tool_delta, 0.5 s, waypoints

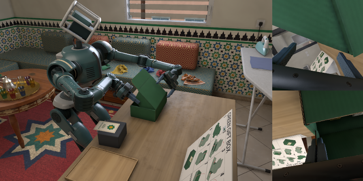R -2 614 1023, 78 53 -33, 38 1 92, 2. L 158 603 1146, -54 27 -80, 59 79 -13, 103. Base. Camera 725, -1 47 88, 100 2 0

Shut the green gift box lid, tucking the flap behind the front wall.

R500500500500501500522 L508503517500500500501 B500500500
